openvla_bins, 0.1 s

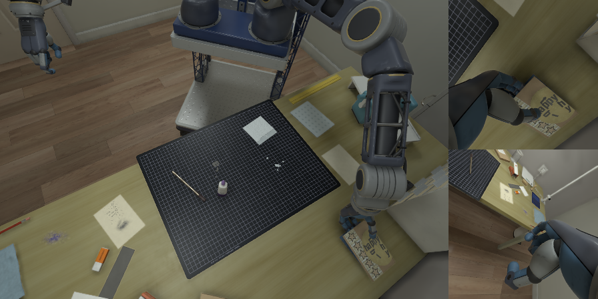R -458 -230 620, -4 48 88, 9 88 -47, 30, tips 13 10 91, 13 68 91, 5 36 62, -8 34 55. L 381 221 614, 43 88 20, 34 5 -94, 33, tips 13 -18 105, 18 -63 106, 3 -65 105, -11 -64 102. Camera 666, 5 -48 -88

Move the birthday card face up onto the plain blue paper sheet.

128 128 128 128 128 128 95 128 128 128 128 128 128 128 128 128 128 128 128 129 128 126 128 128 128 137 128 136 127 128 122 127 128 123 128 128 123 128
